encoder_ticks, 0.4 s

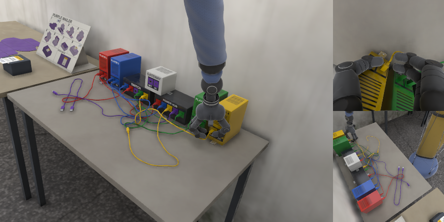R joints 51 92 -102 77 -27 2 4, 397 -1019 46, 19 -18 -96, 22 96 -14, 23, tips 0 -23 159, 15 22 159, -15 22 160. Torso joints 918. Base. Camera -518 -732 673, 86 -9 -50, -4 -99 11
2632,3100,886,2929,1738,2071,2089,23,0,-23,159,15,22,159,-15,22,160,918,0,0,2048

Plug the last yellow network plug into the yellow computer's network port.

2636,3117,897,2952,1715,2071,2086,25,0,-24,159,15,27,163,-15,23,160,918,0,0,2048
